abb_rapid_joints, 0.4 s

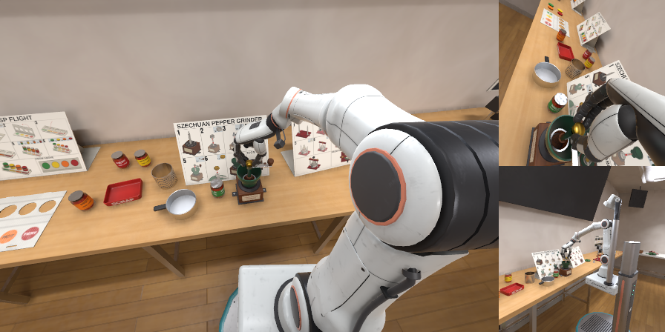R joints -2 2 115 25 64 -107, 522 146 1016, 0 0 -100, 36 93 0, 19, tips 21 46 176, 33 87 178, 8 85 177, -15 61 79, -31 60 72. Torso joints 486. Base. Head -1 48. Camera 20 155 1551, 67 -1 -74, -2 -100 0
MoveAbsJ [-1.8,1.7,115.3,24.9,64.4,-107.4], vmax, fine, tool0;
g_MoveTo 19.1;
Set_thumb [21.3,45.9,175.7];
Set_index [33.0,87.2,177.8];
Set_middle [8.0,85.4,176.8];
Set_ring [-14.7,61.2,79.4];
Set_little [-31.3,59.6,72.2];
Set_torso [486.5];
Set_base [0.0,0.0,0.0];
Set_head [-1.0,48.1];

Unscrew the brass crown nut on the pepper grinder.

MoveAbsJ [-3.5,17.9,94.9,3.5,100.7,-150.6], vmax, fine, tool0;
g_MoveTo 4.6;
Set_thumb [21.6,62.6,170.3];
Set_index [32.0,80.6,176.0];
Set_middle [8.8,80.1,174.6];
Set_ring [-14.6,61.0,79.4];
Set_little [-30.3,59.0,72.5];
Set_base [0.0,-0.1,0.0];
